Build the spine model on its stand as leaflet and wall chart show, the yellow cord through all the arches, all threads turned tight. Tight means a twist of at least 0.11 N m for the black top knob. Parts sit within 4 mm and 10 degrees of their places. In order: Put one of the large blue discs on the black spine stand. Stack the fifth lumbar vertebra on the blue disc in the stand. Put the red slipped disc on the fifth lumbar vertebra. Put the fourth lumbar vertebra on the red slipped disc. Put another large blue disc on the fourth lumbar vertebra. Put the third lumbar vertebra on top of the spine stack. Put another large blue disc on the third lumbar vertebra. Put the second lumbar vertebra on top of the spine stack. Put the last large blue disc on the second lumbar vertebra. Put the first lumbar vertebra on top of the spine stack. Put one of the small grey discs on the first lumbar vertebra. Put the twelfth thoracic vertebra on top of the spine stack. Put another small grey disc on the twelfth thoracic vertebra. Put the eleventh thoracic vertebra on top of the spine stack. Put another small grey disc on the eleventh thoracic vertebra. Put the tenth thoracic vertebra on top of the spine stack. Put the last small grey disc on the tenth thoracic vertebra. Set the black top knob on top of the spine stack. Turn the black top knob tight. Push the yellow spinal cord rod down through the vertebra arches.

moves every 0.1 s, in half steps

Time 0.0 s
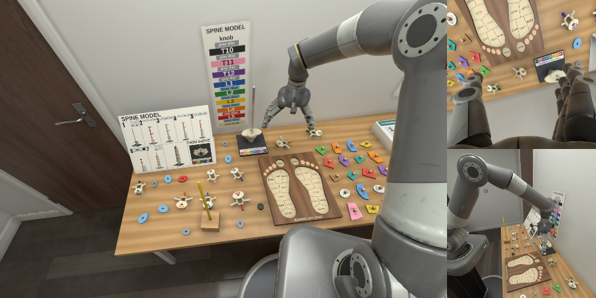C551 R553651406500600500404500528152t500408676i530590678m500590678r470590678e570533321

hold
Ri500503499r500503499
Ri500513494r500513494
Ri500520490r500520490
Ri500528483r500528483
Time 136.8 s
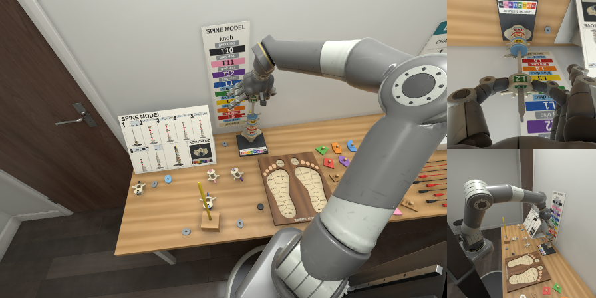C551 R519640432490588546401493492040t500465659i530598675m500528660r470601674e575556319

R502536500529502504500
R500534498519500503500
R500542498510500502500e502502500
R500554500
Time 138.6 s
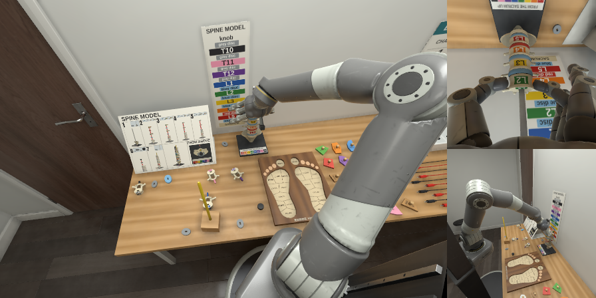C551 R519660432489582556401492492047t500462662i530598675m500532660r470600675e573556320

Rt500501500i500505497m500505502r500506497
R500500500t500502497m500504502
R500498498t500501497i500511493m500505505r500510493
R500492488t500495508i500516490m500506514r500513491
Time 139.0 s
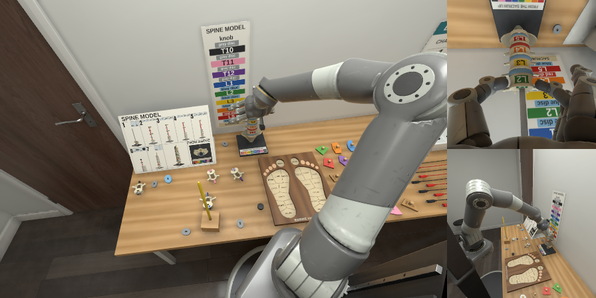C551 R520660432489582556401492492051t500463662i530604672m500537663r470606672e573556320

R500484474500502500500t500490513i500516489r500513490
R498478450498514500500i500513490m500504509r500513490
R495478428494528501500m500504505r500509492e455450444
R487488413490546502500i500503497r500507495e427448448
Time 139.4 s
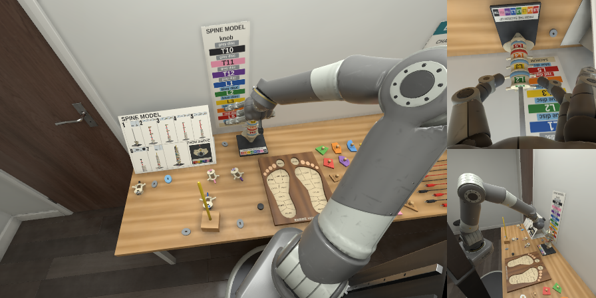C551 R519656422494583556400491502069t500452675i530618663m500544676r470621660e568548310

R480502408486564502500i500503497e411456461
R468512410486576504500e417474484
R460518413487584506500t500499500i500505496r500501499e437492512
R452520422485586510500i500506495e453506539
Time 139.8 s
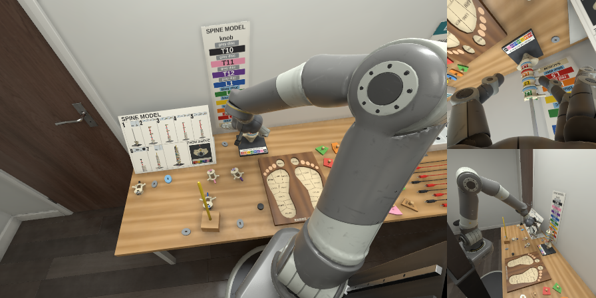C551 R514658402518588545417489555071t500452676i530616665m500546678r470624657e551542306

R440522436488582512500t500499500e464518558
R424526451490582514500i500505496e465532576
R409528463490584516500i500505496e458544585
R395530474493584517500i500505496e453550588
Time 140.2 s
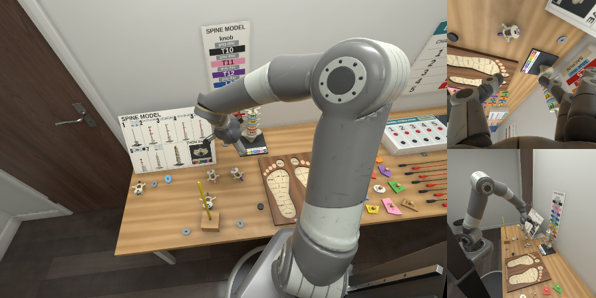C551 R498663390529593522467488594072t500451676i530621660m500546678r470624657e543547320

R386534481496582517500i500503497e448554583
R383538487501580518500e446554573
R381540490505580519500e446552559
R381540490509582519500e442550547
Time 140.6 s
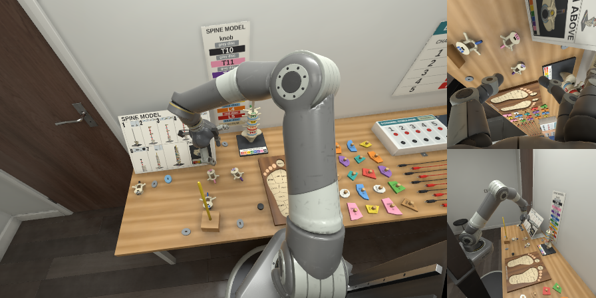C551 R473671386525597505531488594072t500451676i530624658m500546678r470624657e530559337

R379542490511582517500e439548540
R377542492514580514500e432546533
R377542492516580512500e427546523
R388542495514574510500
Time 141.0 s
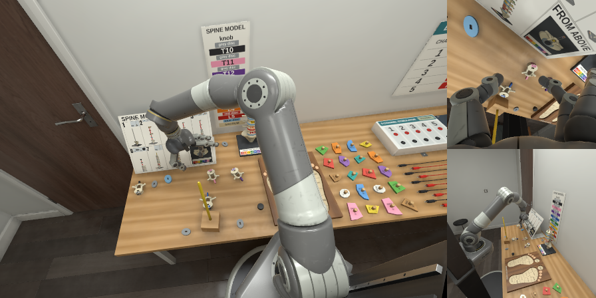C551 R449679384518598500577486563072t500451676i530624657m500546678r470624657e514570344

R400542497513566508500
R421540498511552506500
R441540497509538505500
R466534501507524503500
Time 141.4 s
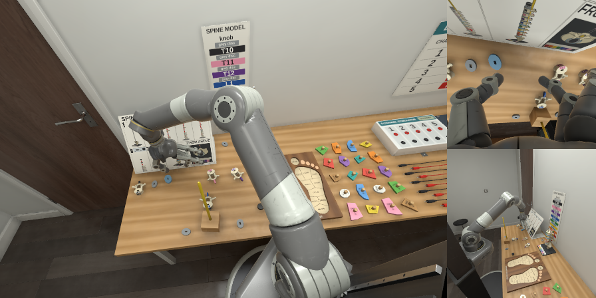C551 R427690383514599501597486517072t500451676i530624657m500546678r470624657e499580345

R484528502504512501500
R494516501
hold
hold
